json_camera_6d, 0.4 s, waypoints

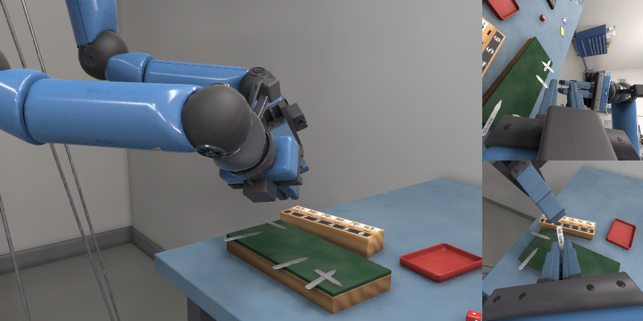R 65 39 741, 41 36 84, 91 -8 -41, 8. L 82 0 793, 22 59 -77, -36 -69 -63, 20. Camera 1197, -1 -97 -24
{"right": {"position": [0.065, 0.039, 0.741], "rotation": [0.082, -0.928, 0.363, 0.910, -0.079, -0.407], "gripper": 0.008}, "left": {"position": [0.082, 0.000, 0.793], "rotation": [0.905, -0.421, -0.061, -0.362, -0.686, -0.630], "gripper": 0.020}}

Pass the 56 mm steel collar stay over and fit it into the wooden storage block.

{"right": {"position": [0.068, 0.036, 0.742], "rotation": [0.024, -0.939, 0.343, 0.913, -0.119, -0.390], "gripper": 0.000}, "left": {"position": [0.077, 0.011, 0.780], "rotation": [0.905, -0.421, -0.057, -0.359, -0.688, -0.631], "gripper": 0.020}}
